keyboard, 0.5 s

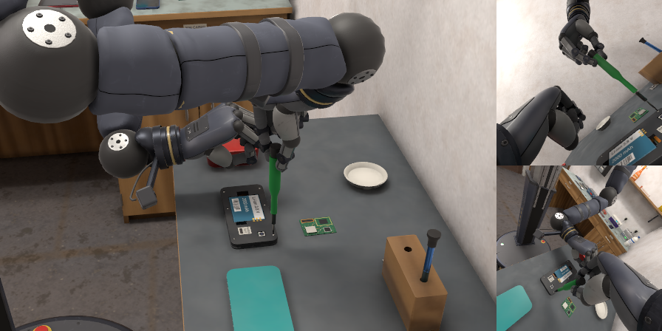R 35 467 718, 0 100 4, -55 -3 83, 2, tips 16 35 124, 17 59 125, 6 45 63, -10 43 56, -22 42 50. L 32 530 830, 85 49 19, -51 86 6, 0, tips 21 -44 80, 18 -48 125, 6 -43 74, -10 -40 67, -22 -39 60. Base. Camera 1489, 0 56 83, 100 1 0

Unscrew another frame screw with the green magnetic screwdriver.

R> a1 f1 w1 q34 x2 thumb 1 0 0
